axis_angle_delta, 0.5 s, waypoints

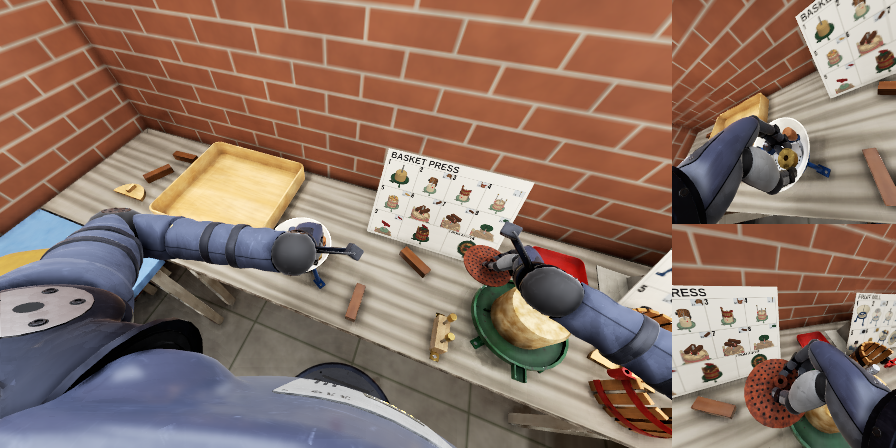R 488 -255 998, 29 30 -91, 72 -69 0, 7, tips 16 32 124, 16 62 125, 7 45 63, -10 43 56, -22 41 51. L 395 159 980, 0 0 -100, -96 -27 0, 24, tips 15 -27 124, 23 -66 125, 7 -66 125, -10 -43 56, -22 -42 51. Base. Head 17 55. Camera 119 21 1543, 55 17 -82, 29 -96 0

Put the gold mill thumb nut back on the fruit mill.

right position: 0.0 0.0 0.1; rotation: -0.85 0.37 0.37 0.1; gripper: 0.0; thumb: 0.1 1.1 -0.3; index: 0.1 -1.1 -0.3; middle: 0.0 0.0 0.0; ring: 0.0 0.0 0.0; little: 0.0 0.0 0.1
left position: 5.4 7.3 2.0; rotation: 0.01 0.01 1.00 22.5; gripper: 1.0; thumb: 0.2 -2.0 -0.6; index: -0.2 1.1 -0.3; middle: 0.0 1.0 -0.4; ring: 0.0 0.0 0.0; little: 0.1 0.0 0.1
